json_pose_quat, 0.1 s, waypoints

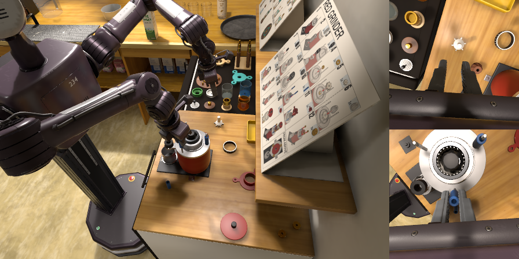R 479 76 203, 6 20 -98, 97 -26 0, 14. L 488 371 196, 15 8 -99, 50 -87 1, 23. Base. Camera 778 -349 856, -32 57 -76, 91 41 -7
{"right": {"position": [0.479, 0.076, 0.203], "rotation": [0.063, -0.789, -0.605, -0.084], "gripper": 0.014}, "left": {"position": [0.488, 0.371, 0.196], "rotation": [0.018, -0.963, -0.256, -0.083], "gripper": 0.023}, "base": [0.000, 0.000, 0.000]}

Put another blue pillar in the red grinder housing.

{"right": {"position": [0.479, 0.077, 0.190], "rotation": [0.063, -0.790, -0.604, -0.085], "gripper": 0.000}, "left": {"position": [0.488, 0.372, 0.196], "rotation": [0.020, -0.965, -0.249, -0.081]}}
